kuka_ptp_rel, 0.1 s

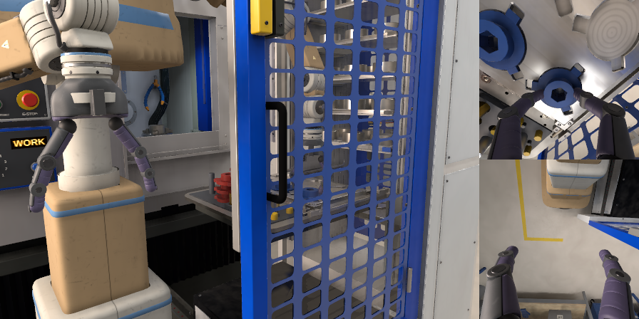R joints 21 -6 -44 94 25 -115 -70, 340 -65 183, 0 0 -100, 0 100 0, 126, tips 0 -74 146, 0 74 147. L joints 16 80 -80 86 -26 -6 -46, 135 567 37, 0 0 -100, 73 69 0, 41, tips 0 29 145, 0 -29 146. Torso joints 736. Base. Camera 833 -186 304, -80 58 -17, 59 81 -2

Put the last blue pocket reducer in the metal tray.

L: GRIP(43.1)
L: SET_thumb({thumb_x 0.0, thumb_y 5.3, thumb_z 0.6})
L: SET_index({index_x 0.0, index_y -6.7, index_z 1.1})
